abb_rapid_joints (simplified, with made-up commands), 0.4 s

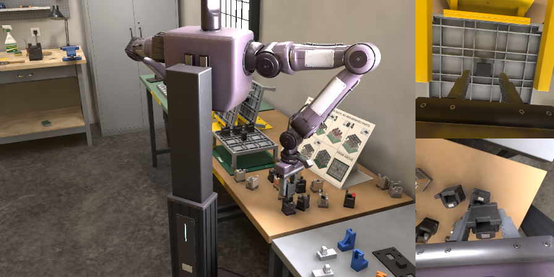R joints 12 101 -110 137 10 -36 11, 38 -326 103, -1 0 -100, -94 35 1, 45. L joints 74 61 -119 76 13 20 80, 629 303 185, 66 -57 -49, 65 76 0, 50. Torso joints 923. Base. Camera -1256 -723 906, 79 45 -41, 49 -87 -2
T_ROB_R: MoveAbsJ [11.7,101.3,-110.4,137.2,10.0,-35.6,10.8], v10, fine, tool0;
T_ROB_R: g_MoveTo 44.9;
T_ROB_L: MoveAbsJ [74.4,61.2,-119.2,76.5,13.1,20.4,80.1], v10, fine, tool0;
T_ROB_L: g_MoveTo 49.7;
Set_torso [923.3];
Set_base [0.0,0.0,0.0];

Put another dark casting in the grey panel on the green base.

T_ROB_R: MoveAbsJ [23.1,96.4,-91.9,137.1,-27.6,-37.4,24.8], v300, fine, tool0;
T_ROB_R: g_MoveTo 31.9;
T_ROB_L: MoveAbsJ [74.4,61.3,-119.2,76.6,13.1,20.4,80.0], v10, fine, tool0;
Set_base [0.1,0.1,0.0];
